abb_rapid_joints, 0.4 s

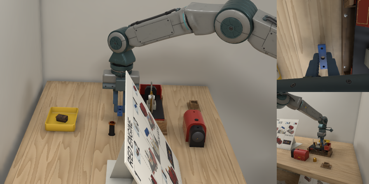R joints 40 66 -11 50 12 65 59, 549 -490 865, 0 0 -100, -94 33 0, 16. Torso joints 532. Camera 975 747 1499, -33 -85 -40, -94 34 5
MoveAbsJ [40.5,65.8,-11.4,50.5,11.7,64.6,59.0], vmax, fine, tool0;
g_MoveTo 15.5;
Set_torso [532.0];

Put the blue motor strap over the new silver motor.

MoveAbsJ [40.6,52.4,-12.3,64.2,10.9,64.7,56.2], vmax, fine, tool0;
g_MoveTo 8.1;
